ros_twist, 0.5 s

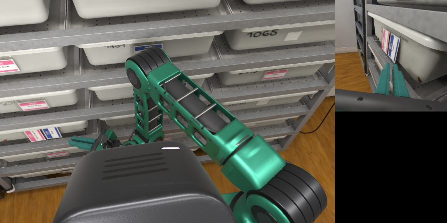R 730 469 31, 47 83 -31, 87 -49 1, 8. Camera 104 233 1054, 57 -12 -81, -18 -98 3

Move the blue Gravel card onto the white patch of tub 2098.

twist: {linear: {x: 0.003, y: -0.003, z: 0.001}, angular: {x: 0.04, y: 0.00, z: 0.00}}
gripper: {position: 0.009}
